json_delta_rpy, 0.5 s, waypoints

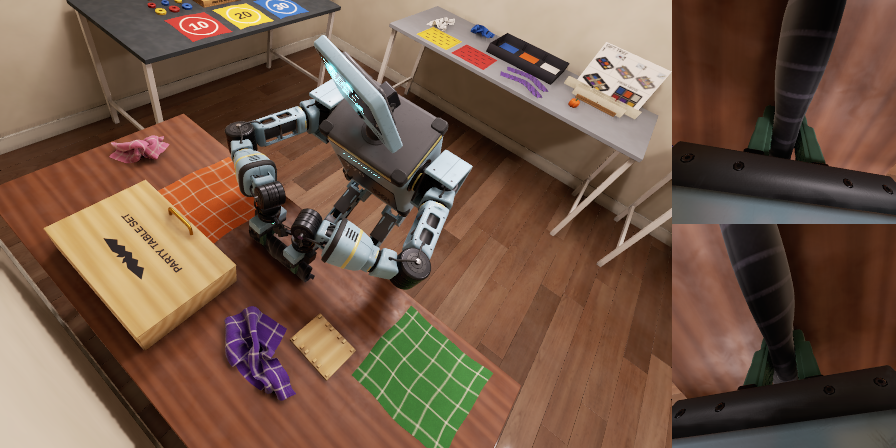R 539 -73 37, 0 -1 -100, 100 -2 0, 23. L 542 71 36, 1 0 -100, -100 2 -1, 23. Base. Camera 1048 412 1005, -58 -29 -76, -63 75 19

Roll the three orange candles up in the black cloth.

{"right": {"position": {"x": -0.9, "y": 0.2, "z": 11.2}, "rotation": {"roll": 0.0, "pitch": 0.0, "yaw": -0.1}, "grip": 0.16}, "left": {"position": {"x": -1.1, "y": 0.3, "z": 11.8}, "rotation": {"roll": -0.1, "pitch": 0.1, "yaw": 0.1}, "grip": 0.16}}
